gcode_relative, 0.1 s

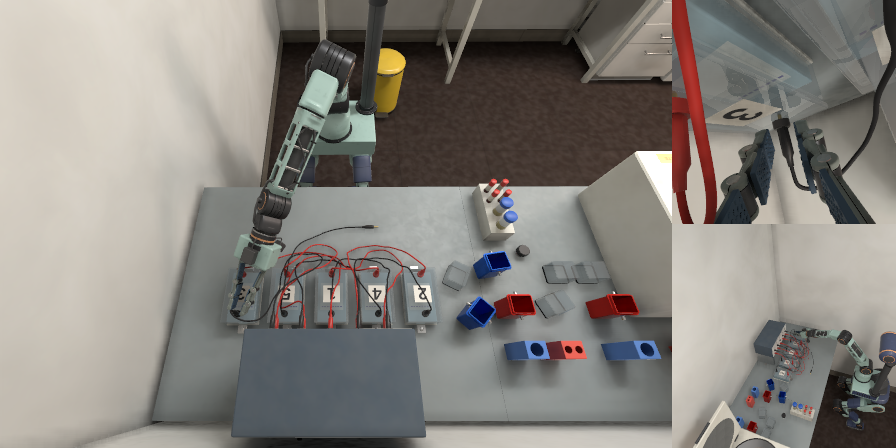R 732 -243 86, 77 -36 -52, 42 91 1, 24. Base. Camera 890 13 889, -44 0 -90, 0 100 0

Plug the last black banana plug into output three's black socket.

G91 G1 X-13.7 Y6.3 Z10.3 A0.5 B1.9 C0.0 S24.0
